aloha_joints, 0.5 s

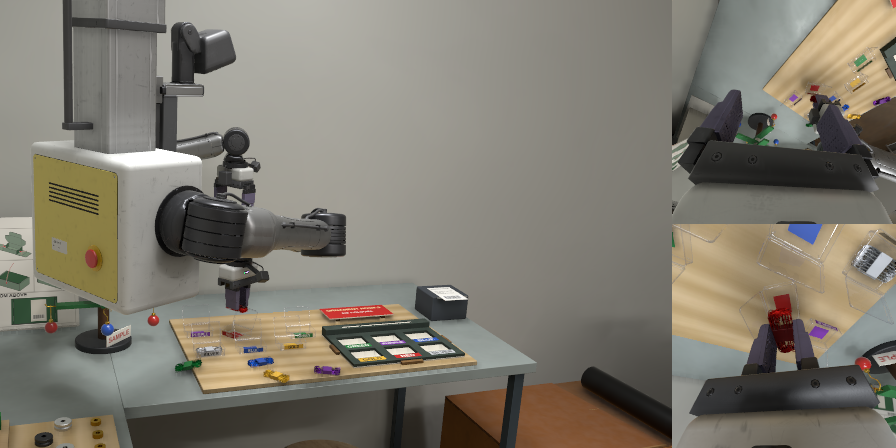R joints 80 -2 -102 81 82 -78 -8, 461 122 864, -1 -1 -100, -100 -5 1, 24. L joints 86 43 -73 87 86 -105 44, 585 272 1085, 0 0 -100, 0 -100 0, 94. Torso joints 328. Base. Camera -846 -1172 1493, 78 59 -22, 61 -79 7
[1.508, 0.745, -1.265, 1.522, 1.510, -1.831, 0.762, 1.00, 1.393, -0.036, -1.776, 1.419, 1.429, -1.357, -0.131, 0.25, 0.328, 0.000, 0.000, 0.000]

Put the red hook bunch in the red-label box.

[1.508, 0.747, -1.265, 1.524, 1.510, -1.831, 0.763, 1.00, 1.353, -0.049, -1.797, 1.380, 1.394, -1.327, -0.150, 0.22, 0.327, 0.000, 0.000, 0.000]
